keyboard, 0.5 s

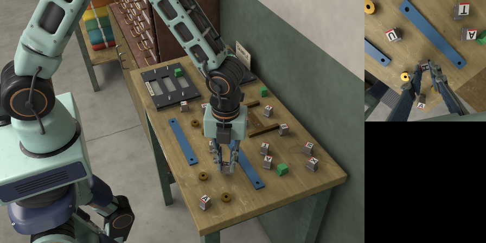R 49 713 596, 0 100 0, 98 0 -20, 20. Base. Camera 1622, -6 68 73, 100 9 0

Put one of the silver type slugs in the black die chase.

> a15 r41 w55 q4 x5
